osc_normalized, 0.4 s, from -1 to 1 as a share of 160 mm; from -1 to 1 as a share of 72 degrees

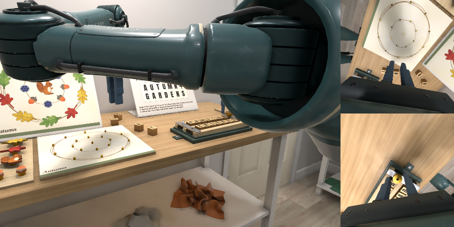R 419 -93 55, -1 1 -100, -68 -73 0, 34. L 464 302 119, -1 -2 -100, 95 30 -1, 18. Base. Camera -133 480 234, 83 -49 -25, -51 -86 2

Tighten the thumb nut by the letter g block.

[-0.141, -0.091, 0.089, 0.004, -0.004, 0.205, 0.38, 0.000, 0.000, 0.000, 0.000, 0.000, 0.000, 0.68, 0.000, 0.000, 0.000]
